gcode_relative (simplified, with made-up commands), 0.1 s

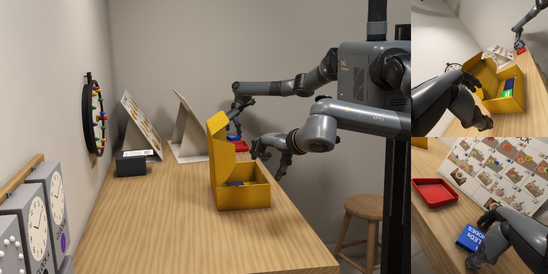R 423 -674 817, -4 16 -99, 95 31 1, 76, tips 17 0 124, 28 93 125, 6 92 124, -13 40 67. L 503 289 962, 25 -43 -87, -43 75 -50, 72, tips 17 -2 124, 28 -91 125, 6 -91 125, -13 -40 67. Base. Camera 821 1446 1331, -12 -96 -23, -99 14 -5

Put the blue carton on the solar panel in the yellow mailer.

T1 G91 G1 X0.0 Y0.0 Z0.0 A0.0 B0.0 C0.0 S69.8
T1 M100 (thumb) -0.1 1.5 0.0
T1 M100 (index) 0.1 -2.4 0.0
T1 M100 (middle) 0.0 -3.5 -0.1
T2 G91 G1 X0.0 Y0.0 Z0.0 A0.0 B0.0 C0.0 S72.5
